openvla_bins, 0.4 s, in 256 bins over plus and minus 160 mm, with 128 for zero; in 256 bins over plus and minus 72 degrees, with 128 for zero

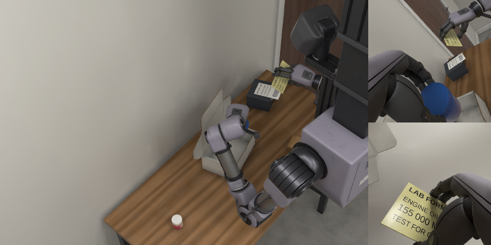R 411 -190 2077, -62 -9 78, -69 -42 -59, 66, tips 15 8 124, 25 92 125, 5 85 125, -12 42 56, -28 40 51. L 211 2 1833, 5 38 92, -23 90 -36, 47, tips 15 -13 125, 23 -76 125, 5 -74 125, -12 -43 56, -28 -40 51. Base. Camera 1702, -8 -65 -75

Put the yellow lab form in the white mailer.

114 137 121 135 125 118 136 128 128 128 128 128 128 128 128 128 128 128 128 128 128 128 126 132 128 126 127 129 84 128 128 128 128 128 128 128 128 128 128 128 128 128 128 128 128 128 128
